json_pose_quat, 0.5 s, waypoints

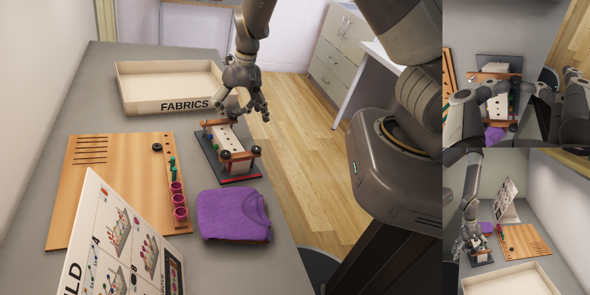R 444 -225 86, 0 0 -100, -83 -56 0, 18, tips 0 -23 159, 30 99 175, 0 18 161, -30 99 175. Camera 368 574 588, 10 -78 -62, -96 -23 14
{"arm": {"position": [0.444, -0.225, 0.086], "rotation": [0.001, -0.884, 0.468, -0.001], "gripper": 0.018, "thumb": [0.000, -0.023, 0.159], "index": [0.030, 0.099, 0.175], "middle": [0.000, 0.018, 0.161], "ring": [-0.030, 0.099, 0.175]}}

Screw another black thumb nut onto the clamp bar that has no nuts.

{"arm": {"position": [0.445, -0.224, 0.084], "rotation": [-0.001, -0.524, 0.852, 0.001], "gripper": 0.003, "thumb": [0.000, -0.014, 0.154], "middle": [0.000, 0.003, 0.152]}}
